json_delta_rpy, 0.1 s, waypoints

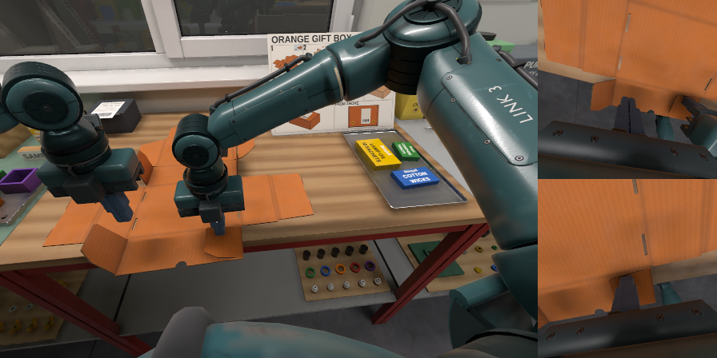R 401 -9 821, 0 0 -100, -15 -99 0, 0. L 424 144 897, 1 1 -100, -15 -99 -1, 0. Base. Camera 108 -25 1210, 70 -21 -68, -29 -96 0

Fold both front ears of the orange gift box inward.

{"right": {"position": {"x": -0.1, "y": 0.0, "z": -1.9}, "rotation": {"roll": -0.1, "pitch": 0.1, "yaw": -0.4}}, "left": {"position": {"x": 10.8, "y": 69.9, "z": 0.0}, "rotation": {"roll": 0.1, "pitch": 0.2, "yaw": 0.1}, "grip": 0.05}, "base": {"forward": 0.1, "left": -0.2, "turn_left": 0.0}}
